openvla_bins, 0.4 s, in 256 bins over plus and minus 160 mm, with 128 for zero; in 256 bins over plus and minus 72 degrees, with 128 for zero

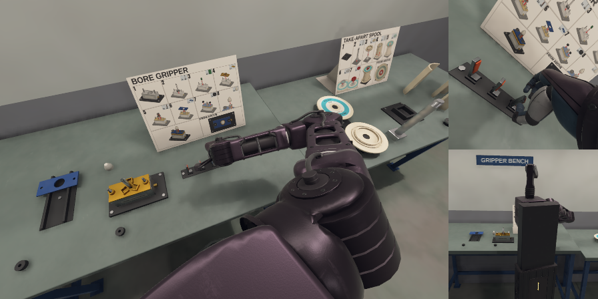R -48 37 668, 0 56 83, -34 -78 53, 15, tips 14 20 90, 14 58 91, 5 36 63, -9 34 55, -18 33 50. Base. Camera 618, 0 -56 -83

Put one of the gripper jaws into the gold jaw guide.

128 128 128 128 128 128 18 129 132 128 129 121 128 128 128 128 128 128 128 128 128 128 128 128 128
